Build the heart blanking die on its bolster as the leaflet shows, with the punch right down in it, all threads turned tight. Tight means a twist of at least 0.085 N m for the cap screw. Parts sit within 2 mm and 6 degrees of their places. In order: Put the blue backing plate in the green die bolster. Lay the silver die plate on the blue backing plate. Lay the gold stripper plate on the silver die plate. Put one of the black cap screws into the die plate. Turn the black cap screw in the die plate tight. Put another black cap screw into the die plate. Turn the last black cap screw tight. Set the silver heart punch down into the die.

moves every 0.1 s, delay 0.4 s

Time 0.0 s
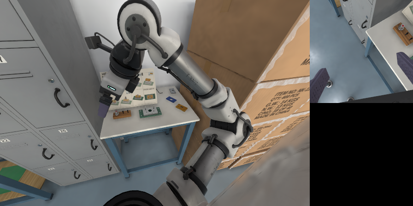C539 R465554316450585519515488598110e558567301

hold
B504498500
B514494500
B527488500
B540482500
B549478500
B555475500
B556475501
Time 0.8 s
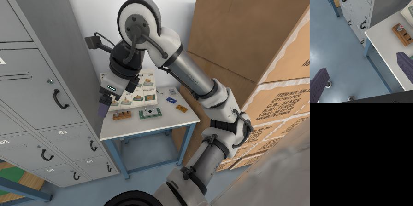C539 R465553316450585519516487598110e558567300

B554476501
B548479500
B538483500
B526489500
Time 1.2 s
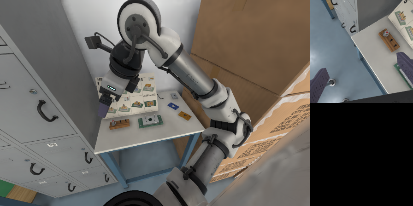C539 R465554316450585519515488598110e558567297

B512495500
hold
hold
hold
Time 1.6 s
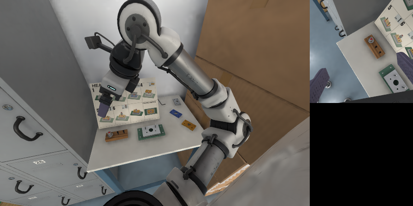C540 R465554316450585518515488598110e558567298

hold
hold
hold
R507499505500501500500e508497490
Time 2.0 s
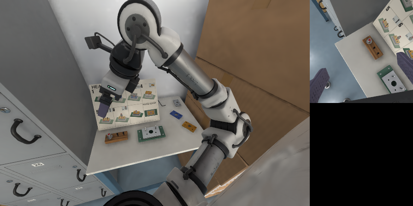C539 R465554316450585519515488598110e558567301

R516499513499502500500e514495481
R529500523498505499500e520495472
R540501532498506499500e520499471
R546504539498507499500e520498468
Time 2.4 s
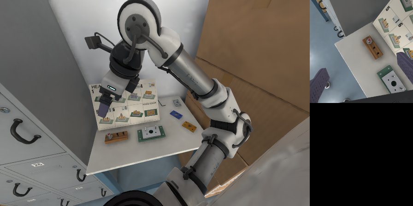C539 R465554316450585519515488598110e558567301

R547507542498508499470e516501474
R547511543498508499500e511506483
R545516543498508499500e509505485
R544520544498508499500e508502485
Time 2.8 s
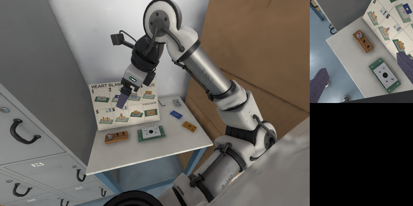C539 R478554327452586519522490597110e565565291

R543523543499509499500e506506490
R542527541499509499500e503511498
R540531541498508499500e502515501
R537535540498508500500
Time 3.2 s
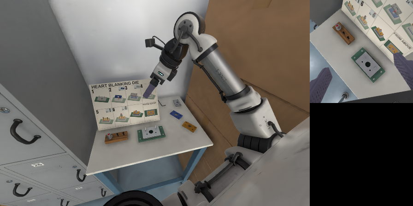C539 R498560344455587522533493594093e571567282

R535539538499508500500
R533543535499508499500
R530546534499509499500
R526550532499509500500
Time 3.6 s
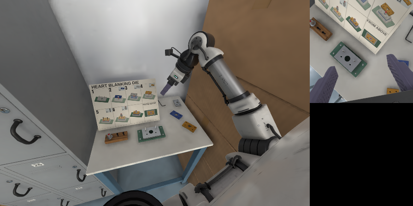C539 R516572361458588524543496590080e572571280

R524553529499508500500
R521555526499508499500
R518556524499508499500
R514556521499508500500
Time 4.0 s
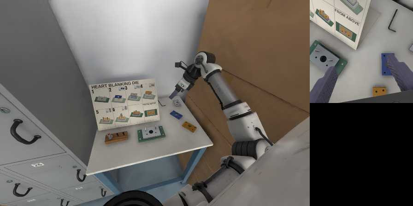C539 R530590375461588527554498584080e572579282

R511554518499508500500
R507542513500506500500
R504527508500504500500
R502512503
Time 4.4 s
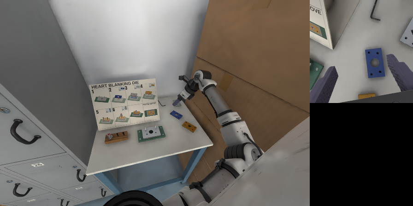C539 R539613385465589529563499578080e571589284

R501504501
hold
hold
R499504500500500500486
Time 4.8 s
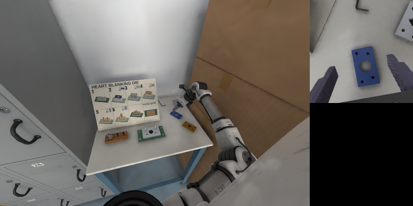C539 R542629390467589531569500573080e570597285

R499510500
R499518500
R500523500
R500526500
R499525500
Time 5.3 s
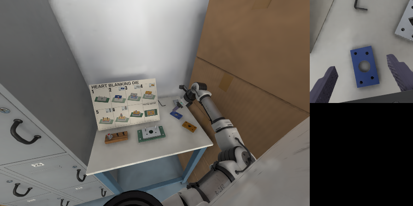C539 R542630390467589531569500573080e569597285

R499520501
R500516500
R500510500
R500505500
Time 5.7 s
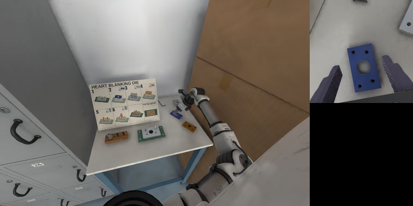C539 R542639390467589531569500573066e569602284

hold
hold
R500500500500500500471
hold
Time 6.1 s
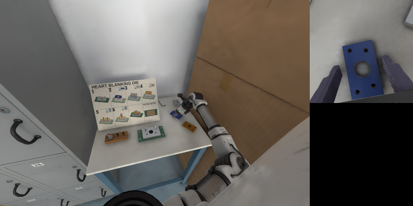C539 R542646390467589531569500573066e568605283

hold
hold
hold
hold
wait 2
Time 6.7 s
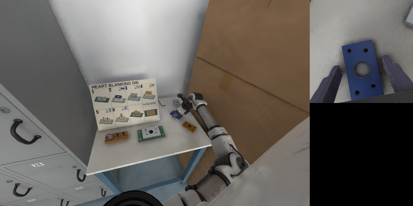C539 R542646390467589531569500573062e568606283

R500497500500501500500
R499492499499502500500
R498484497497507499500
R495478493495512499500
R492474488493518499500
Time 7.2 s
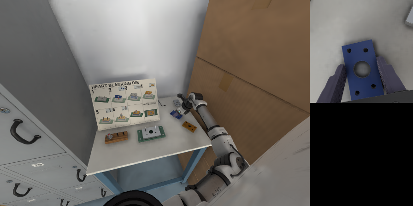C539 R542646390467589531569500573049e568606283

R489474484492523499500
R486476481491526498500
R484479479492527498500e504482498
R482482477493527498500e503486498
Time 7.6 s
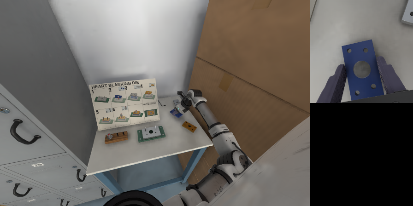C539 R540639388472591530578503563049e569602283

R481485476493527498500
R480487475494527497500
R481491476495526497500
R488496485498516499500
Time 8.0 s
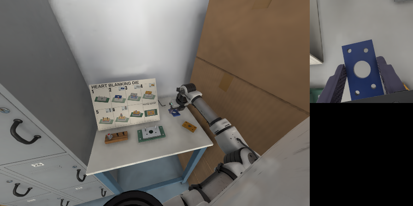C539 R534630380486595527596506529049e572594281

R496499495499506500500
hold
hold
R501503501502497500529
